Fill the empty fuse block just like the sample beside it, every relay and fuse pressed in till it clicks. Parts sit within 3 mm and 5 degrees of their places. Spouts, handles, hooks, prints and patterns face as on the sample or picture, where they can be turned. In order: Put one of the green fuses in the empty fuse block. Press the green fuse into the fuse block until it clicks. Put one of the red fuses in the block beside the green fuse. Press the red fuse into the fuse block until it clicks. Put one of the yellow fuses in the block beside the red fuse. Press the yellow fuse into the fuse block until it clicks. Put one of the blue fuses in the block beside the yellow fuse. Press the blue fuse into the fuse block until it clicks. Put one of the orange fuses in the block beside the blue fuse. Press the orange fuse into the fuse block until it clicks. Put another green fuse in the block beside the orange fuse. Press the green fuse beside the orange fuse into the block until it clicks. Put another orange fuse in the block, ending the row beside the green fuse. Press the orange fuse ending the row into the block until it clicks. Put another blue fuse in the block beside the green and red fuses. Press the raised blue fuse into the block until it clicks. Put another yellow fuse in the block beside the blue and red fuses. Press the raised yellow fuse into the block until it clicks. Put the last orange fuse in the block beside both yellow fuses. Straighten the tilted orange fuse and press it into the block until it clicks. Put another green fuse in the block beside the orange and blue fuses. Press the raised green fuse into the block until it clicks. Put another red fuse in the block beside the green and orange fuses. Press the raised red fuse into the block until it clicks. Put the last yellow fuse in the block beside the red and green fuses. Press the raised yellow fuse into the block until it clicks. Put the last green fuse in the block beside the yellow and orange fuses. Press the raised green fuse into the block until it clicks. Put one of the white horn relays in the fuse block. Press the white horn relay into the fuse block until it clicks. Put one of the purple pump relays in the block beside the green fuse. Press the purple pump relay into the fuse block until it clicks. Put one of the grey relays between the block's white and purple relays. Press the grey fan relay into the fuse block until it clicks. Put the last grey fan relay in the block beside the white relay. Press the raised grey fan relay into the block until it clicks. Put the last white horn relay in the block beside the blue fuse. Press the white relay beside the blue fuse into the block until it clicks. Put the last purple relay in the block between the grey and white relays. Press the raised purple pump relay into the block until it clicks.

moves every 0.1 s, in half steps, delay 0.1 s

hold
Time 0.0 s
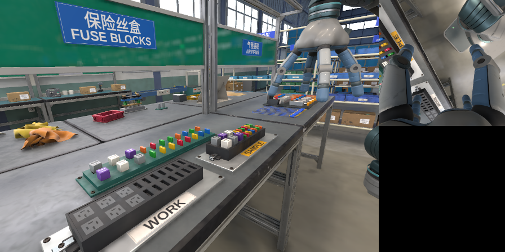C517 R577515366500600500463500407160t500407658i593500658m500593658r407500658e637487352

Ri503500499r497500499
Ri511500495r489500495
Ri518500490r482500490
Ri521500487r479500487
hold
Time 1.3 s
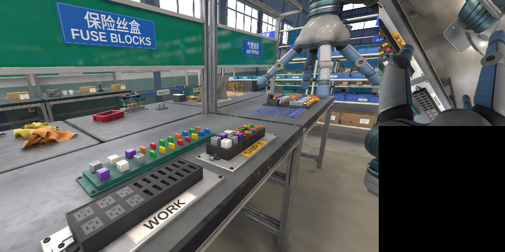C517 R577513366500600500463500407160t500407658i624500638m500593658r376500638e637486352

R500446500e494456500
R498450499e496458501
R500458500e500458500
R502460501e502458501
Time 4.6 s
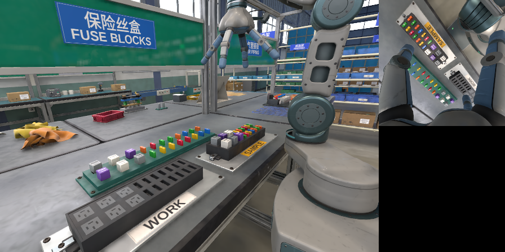C517 R539496411500600500437500423160t500407658i624500638m500593658r376500638e592467380

hold
R499500497
hold
hold
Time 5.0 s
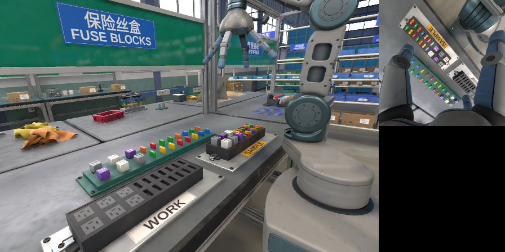C517 R539496413500600500435500424160t500407658i624500638m500593658r376500638e592467380

R500500500
hold
hold
hold
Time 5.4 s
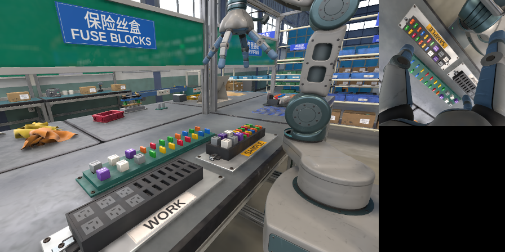C517 R539496413500600500435500424160t500407658i624500638m500593658r376500638e592467380

R499514508500504500500t500504500m500496500
R498532516500510500500t500512500m500488500
R496554528500520500500t500512500
R493570536500528500500t500511499m500489499
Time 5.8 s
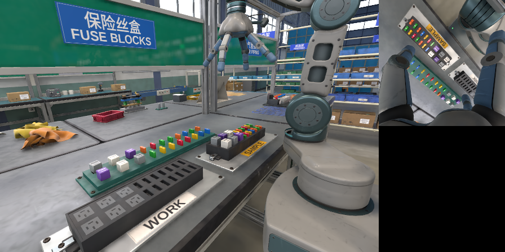C517 R539499415500600500433500426157t500412658i624500638m500588658r376500638e592467380

R494580540500534500500t500511500m500489500
R494584540500536500500t500512500m500489500
R494584540502536501500t500512500m500488500
R494584540502534501500t500511500m500489500
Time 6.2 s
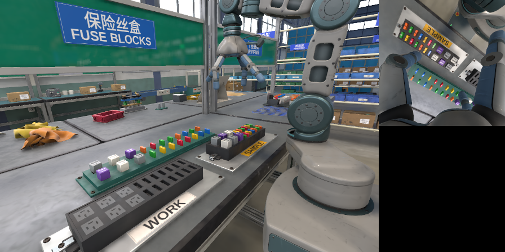C517 R538515423501600499417500444127t500428658i624500638m500574658r376500638e593467381

R495586538502534501500t500512500m500489500
R495588537502536501500t500512500m500489500
R495584532502534501500t500512500m500489500
R495576526502530501500t500512500m500488500
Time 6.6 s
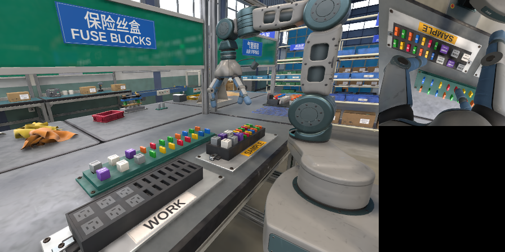C517 R536534431501600500406500467098t500443658i624500638m500561658r376500638e590467383

R496558516502522501500t500512500m500488500
R497540508499516502500t500512500m500488500
R499518502t500513500m500487500
Rt500513500m500487500
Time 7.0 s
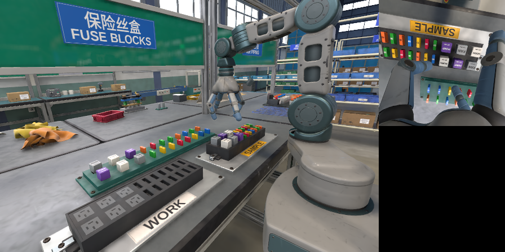C517 R536547435500600500401500484069t500459658i624500638m500547658r376500638e587467386

R500500500t500513500m500487500
Rt500511500m500487500
Rt500506500m500487500
Rt500505498i499500501m500493497r501500501
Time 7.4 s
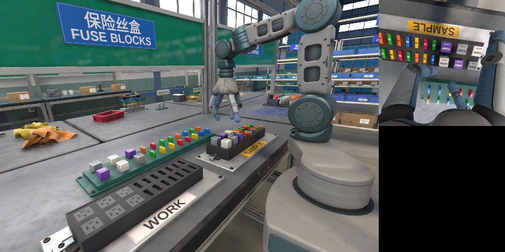C517 R536547435500600500401500485037t500475658i624500638m500531658r376500638e587467387

Rt500514493i496500503m500480490r504500503
R500492500t500506498i499500501m500491497r501500501
R498476499t500509496i496500504m500485493r504500504
R486470493t500508496i493500505m500486493r507500505
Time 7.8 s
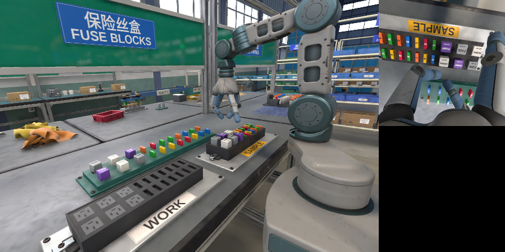C517 R536547435500600500401500485008t500487653i622500640m500514652r378500640e587467386

R463476485500496500500t500492504i502500498m500509506r498500498
R437486473501490498500m500513507
R415492465501486498500m500513507
R404496459500482500500
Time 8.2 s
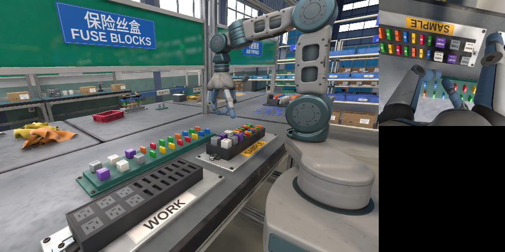C517 R526542431500600500402500480018t500481657i622500639m500517656r378500639e581467387

R400500458500480500500
R400500458500478500500
R399500457499478502500m500501500
R400500458499478502500e430512511
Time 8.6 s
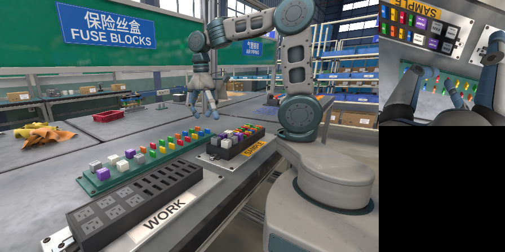C517 R505541422501600500406501466023t500479658i624500638m500521657r376500638e566468390

R402500458501480503500e427516508
R400500460501480503500
R399500457499480502500
R406506460500478500500
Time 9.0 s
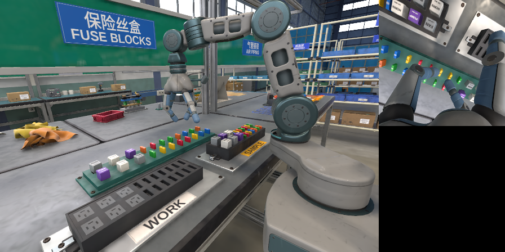C517 R484541413500600500412500452023t500479658i624500638m500521657r376500638e549472390

R417514466500478500500
R430530470499480502500
R442550477501480503500
R459570483501480503500
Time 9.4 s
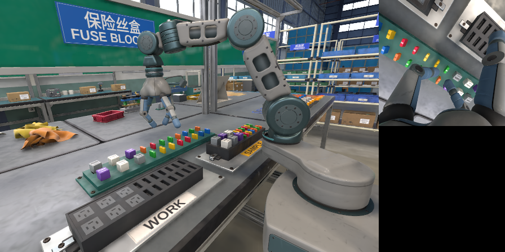C517 R467546406501600500421500439023t500479658i624500638m500521657r376500638e535476389

R472584488500480500500
R486580493500484500500
R494562498499488502500
R502536501
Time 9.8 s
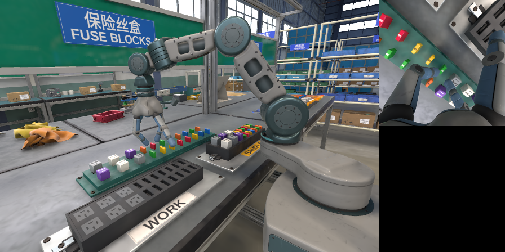C517 R461562404501600500430501429023t500479658i624500638m500521657r376500638e529480390

R502514501
hold
hold
hold
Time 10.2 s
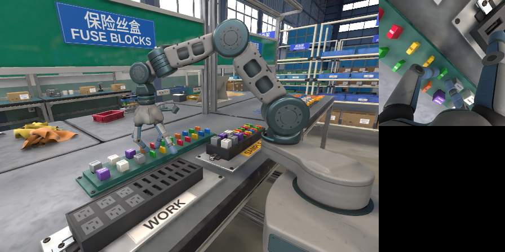C517 R461565404500600500431500428023t500479658i624500638m500521657r376500638e529481390

R500512500502498501500t500505500m500495500
R500522500
R500520500500500500500t500506500m500495500
R500512500t500506500m500495500
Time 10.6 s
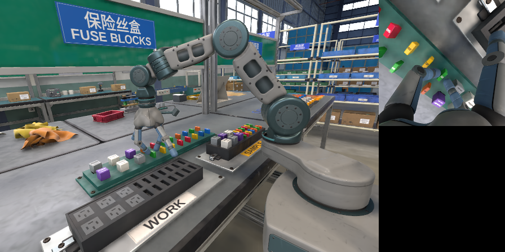C517 R461568404500600500431500427015t500483658i624500638m500518657r376500638e529481390

Rt500506500m500495500
Rt500506500m500495500
Rt500502499m500499499
R500498500t500505497i498500502m500493496r502500502
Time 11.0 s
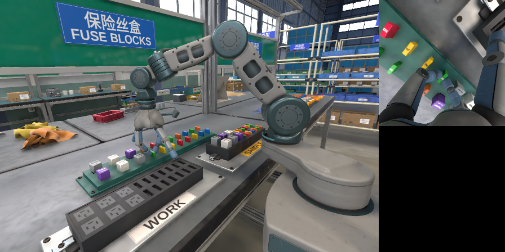C517 R461569404500600500431500428006t500489659i624500638m500514658r376500638e529481390

R500488500t500508494i493500506m500487492r507500506
R500476500500502500500t500509494m500484491
R501462496500514500500i493500505r507500505
R502454488500530500500i493500505r507500505
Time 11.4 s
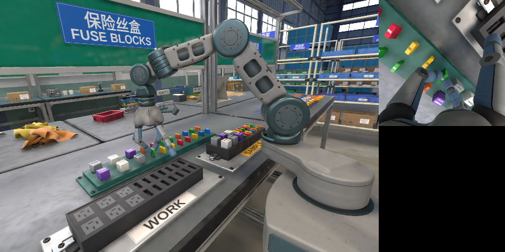C517 R461566404500600500430500429004t500490657i618500643m500513657r382500643e529481390

R503454474500556500500i493500505r507500505
R506462455500578500500t500509496i493500505r507500505
R509474439500592500500i493500505r507500505e514486478
R511484428500598500500i493500504r507500504e515488476
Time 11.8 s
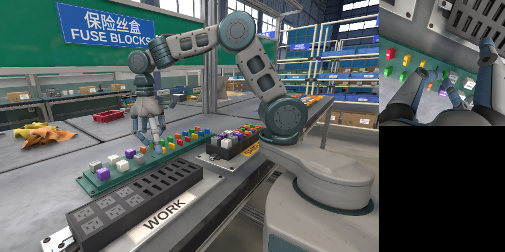C517 R462557397499600500406500467004t500490657i610500649m500513657r390500649e532477387

R513492424498600499500i493500504r507500504
R511498421498602499500i494500503r506500503
R511500421498602499500i494500503r506500503
R513500422500602500500
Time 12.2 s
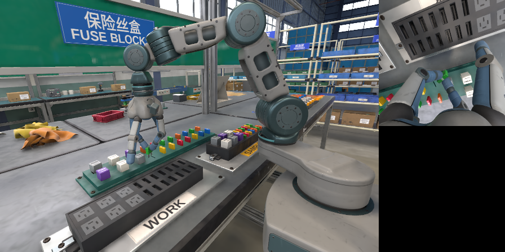C517 R465556381500600501408500539004t500490657i602500654m500513657r398500654e535474381

R513500424500600500500
R511500423500602500500
R513500422498602499500
R513500422497602501500
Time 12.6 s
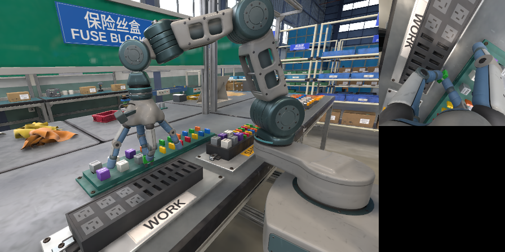C517 R468556362500600501467499594004t500490657i599500655m500513657r401500655e536471374

R513502424499602502500
R512504426500600500500
R509508435498596499500
R508510450498588499500e492506487
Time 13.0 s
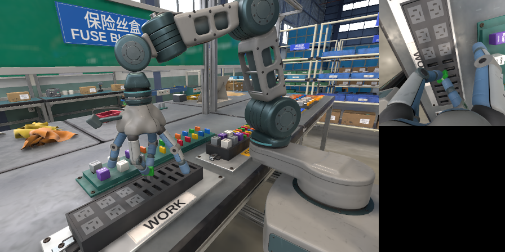C517 R470557347500600500538500593004t500490657i599500655m500513657r401500655e536470368

R506514470500568500500
R504516489500544500500
R499512496500522500500
hold
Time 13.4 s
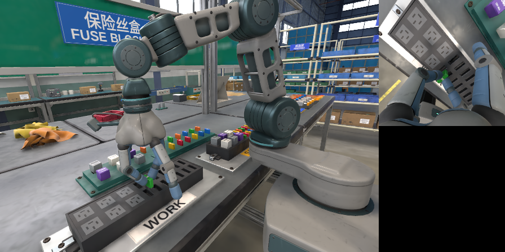C517 R471559342500600501568499573004t500490657i599500655m500513657r401500655e534471367

hold
hold
R500512500
R499524497
